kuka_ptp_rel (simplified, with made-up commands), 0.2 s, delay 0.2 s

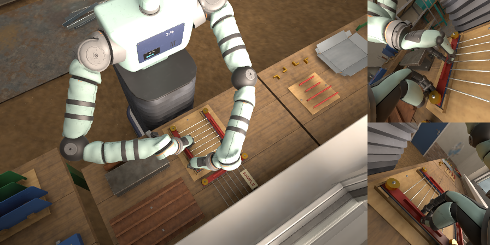R joints 55 52 -60 111 97 -61 -14, 416 -77 32, 0 1 -100, 1 100 1, 0, tips 12 32 104, 22 45 106, 4 45 105. L joints 82 12 -68 48 131 -83 -57, 514 -83 36, 0 -1 -100, 52 85 0, 0, tips 4 -46 97, 20 -47 105, 7 -48 104. Torso joints 182. Base. Camera 709 -263 1001, -37 22 -90, 52 85 0

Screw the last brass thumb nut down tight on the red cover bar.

R: GRIP(0.0)
L: PTP_REL {A1 0.01, A2 -0.03, A3 0.01, A4 -0.05, A5 0.01, A6 -0.02, A7 -0.02}
L: GRIP(0.2)
